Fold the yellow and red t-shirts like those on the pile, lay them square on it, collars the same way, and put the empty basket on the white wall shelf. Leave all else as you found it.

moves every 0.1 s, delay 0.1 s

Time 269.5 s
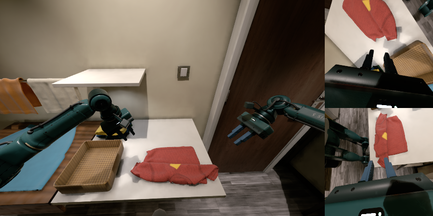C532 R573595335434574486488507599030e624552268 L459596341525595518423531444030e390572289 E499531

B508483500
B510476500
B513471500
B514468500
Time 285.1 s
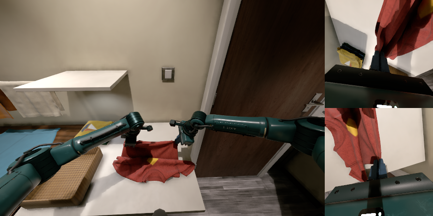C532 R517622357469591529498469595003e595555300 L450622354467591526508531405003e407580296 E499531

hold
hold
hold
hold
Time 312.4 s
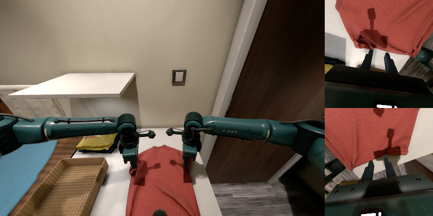C532 R524619328500600500519500598030e594558301 L466619325500600499514499401032e397552299 E499531

R500500500 L500500500
hold
L500500500
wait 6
R500502500 L500502500
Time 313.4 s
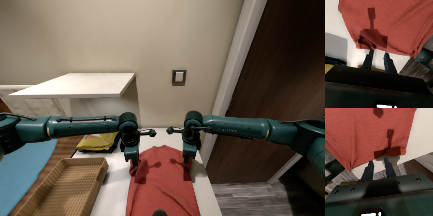C532 R524619329499600500519500598030e594558301 L467619325500600500514500401030e397552299 E499531

R500508500e499504501 L500508500e500508500
R500516499e499513501 L500516500e500516500
R500523500e499522501 L500523500e500523500
R500527501e499525500 L500527500e500525500
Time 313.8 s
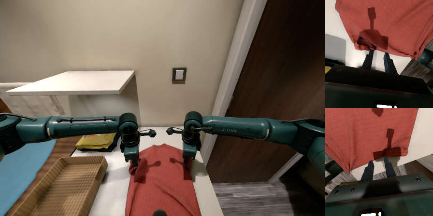C532 R524619329500600500519500598030e594556301 L466619325500600500514500401030e397551299 E499531

R500526500e499524500 L500526500e500524500
R500524500e499523500 L500524500e500523500
R500521500e499521500 L500521500e500521500
R500518500e499518501 L500518500e500518500
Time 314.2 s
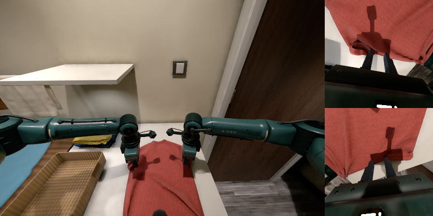C532 R524621329500600500519500598030e594557301 L467621325500600500514500401030e397552299 E499531

R500517500e500519501 L500517500e500518500
R500515499e500519501 L500515500e499518500
R500508500e500511500 L500508500e499511500
hold
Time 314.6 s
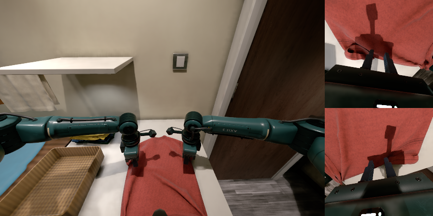C532 R524619329499600500519500598030e594556301 L466619325500600500514500401030e397551299 E499531

hold
hold
hold
R500500508500501499500 L501501508
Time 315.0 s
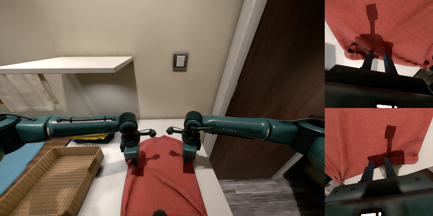C532 R524619329499600500519500598030e594557301 L467619325500600500514500401030e397552299 E499531

R499501517499502499500 L502501517500499500500
R498502525499503500500 L503502523500498500500
R499503527500504500500 L504503525500498500500
R499504525500505500500 L504504524501498500500
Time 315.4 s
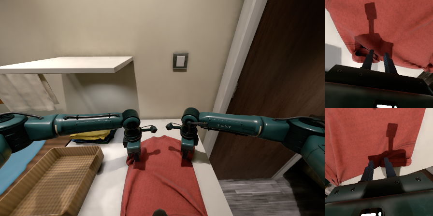C532 R524619336500600499522501597030e591557303 L467619333500600500516500401030e400552301 E499531

R498506522500505500500 L503505521501497500500
R498508517500504500500 L503507517
R499510513501503499500 L502510513
R500515509 L502515509500499500500
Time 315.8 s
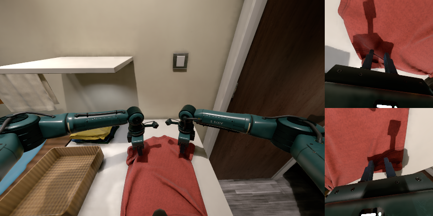C532 R523622345500600499529501596030e586558305 L469622341500600500519500402030e405554303 E499531

R499519507 L501519507
R499518504 L501519504
R500514502 L501515502
R500508500 L500508501
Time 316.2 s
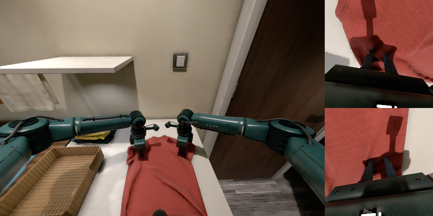C532 R523629347501600500529500596030e584561306 L469629343500600500519500402030e408558304 E499531

hold
hold
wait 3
R500504503 L499503503
R500504507 L499503507
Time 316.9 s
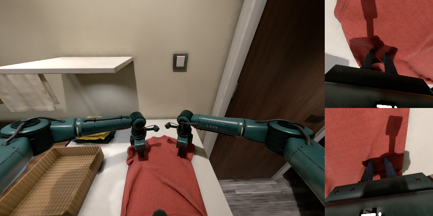C531 R523629348501600500529500596030e583562306 L469630344500600500519500402030e408559304 E499531

R501504511 L499503511
R501504513 L499503513
R501504514 L499503514
R501504514 L498503514e508498504
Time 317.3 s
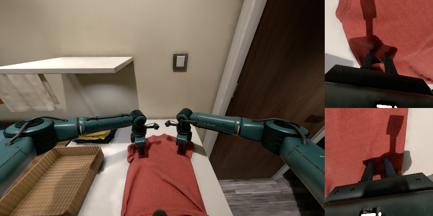C531 R523629352501600500529500596030e581562307 L469629349500600500519500402030e410559305 E499531

R501504514 L498503514
R501504515 L498503514
R502504514 L499504513
R501504512 L499504512
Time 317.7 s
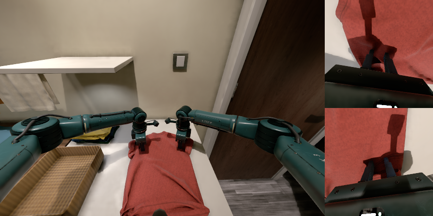C531 R523629358501600500529500596030e578562308 L469629354500600500519500402030e413558306 E499531

R501504510 L499504510
R501504508 L498503508
R504502504 L496501504
R507500500 L494499501
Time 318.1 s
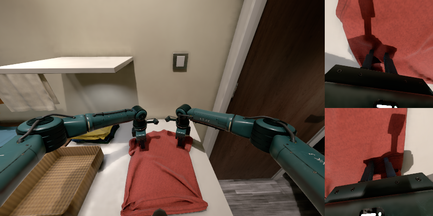C531 R523629361501600500529500596030e575562309 L468629358500600500519500402030e415559307 E499531

R511500497 L489499499
R513500495 L486499497
R514500495 L485500497
R515500495 L484500497
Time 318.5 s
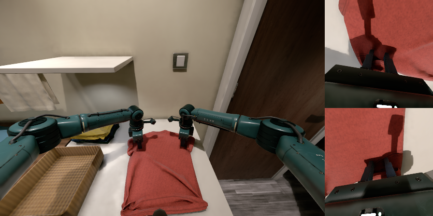C532 R528629360501600500529500596030e579562307 L464629356500600500519500402030e411558306 E499531

R516500495 L483500497
R516500496 L483500497
R515500496 L483500497
R515500495 L483500497
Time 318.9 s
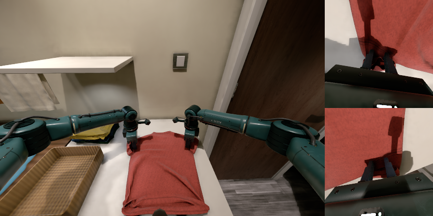C532 R534629358501600500529500596030e585561305 L457629355500600501519500402030e406558303 E499531

R516500494 L483500497
R516500494 L482501497e488496494
R517500495 L482501497
R518500495 L481500497
